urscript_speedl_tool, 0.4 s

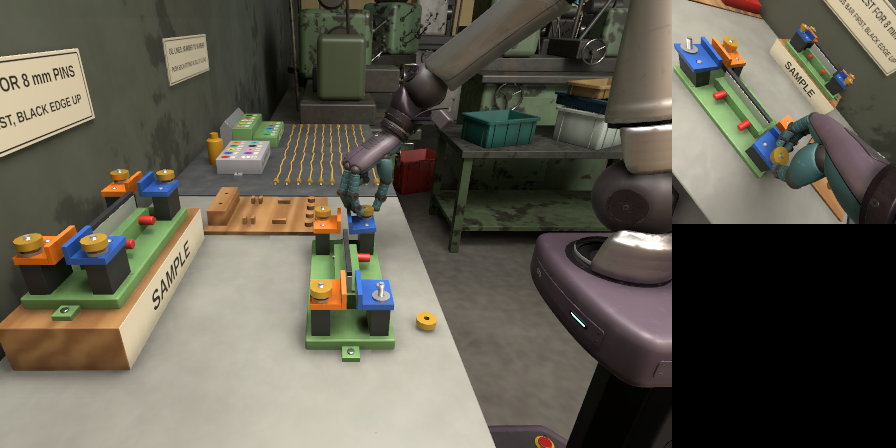R 60 309 707, 1 100 0, -93 1 -36, 22, tips 14 27 124, 24 64 125, 6 65 125, -10 42 57, -22 41 52. Base. Camera 408, 0 44 90, 100 -1 0

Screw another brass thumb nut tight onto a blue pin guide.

speedl(in_tool([0.000, 0.000, 0.002, 0.01, -0.01, 1.08]), a=5)
rq_move(238)
set_thumb([0.000, 0.000, 0.000])
set_index([0.000, 0.000, 0.000])
set_middle([0.000, 0.000, 0.000])
set_ring([-0.002, 0.003, -0.002])
set_little([0.000, 0.000, 0.000])
set_base([0.000, 0.000, 0.000])
